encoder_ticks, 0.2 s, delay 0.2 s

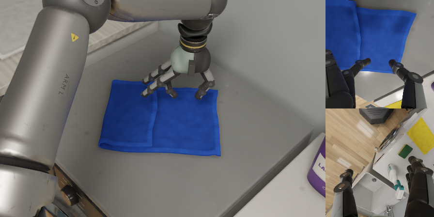R joints 145 -13 -134 60 -77 73 58, 552 21 1183, 0 0 -100, 0 100 0, 126, tips 0 -75 145, 23 74 147, 0 74 147, -23 74 147. L joints -13 120 -25 69 -62 41 -104, 338 763 950, -1 1 -100, 100 -1 -1, 42, tips 0 31 145, 23 -103 129, 0 -29 147, -23 -102 129. Torso joints 655. Camera 258 -8 1656, 2 71 -70, 100 2 5
3693,1905,520,2733,1171,2874,2709,126,0,-75,145,23,74,147,0,74,147,-23,74,147,1900,3416,1760,2834,1339,2509,859,42,0,31,145,23,-103,129,0,-29,147,-23,-102,129,655

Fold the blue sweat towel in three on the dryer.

3692,1904,520,2733,1171,2874,2709,126,0,-75,145,23,74,147,0,74,147,-23,74,147,1888,3399,1846,2959,1351,2416,975,42,0,31,145,23,-103,129,0,-29,147,-23,-102,129,655
